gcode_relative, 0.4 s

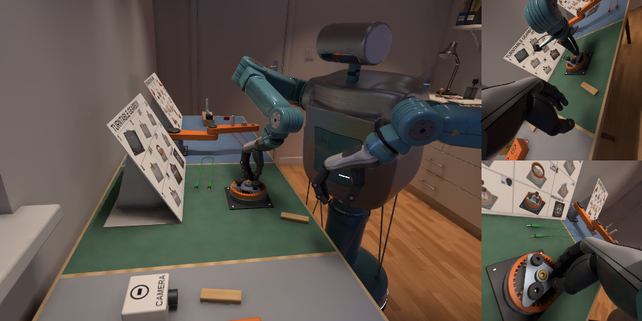R 503 -53 68, 1 0 -100, 1 -100 0, 19, tips 12 29 124, 24 62 125, 6 63 126. L 502 250 133, 0 0 -100, -50 87 0, 29, tips 15 -25 124, 24 -69 125, 6 -68 125. Base. Camera 996 563 440, -54 -75 -38, -82 57 5

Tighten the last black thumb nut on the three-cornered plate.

T1 G91 G1 X0.2 Y-0.5 Z2.1 A0.0 B0.4 C45.3 S25.0
T1 M100 (thumb) -0.1 -3.0 0.3
T1 M100 (index) 0.1 2.7 0.0
T1 M100 (middle) 0.0 3.0 0.3
T2 G91 G1 X0.0 Y0.0 Z0.0 A0.0 B0.0 C0.0 S28.8
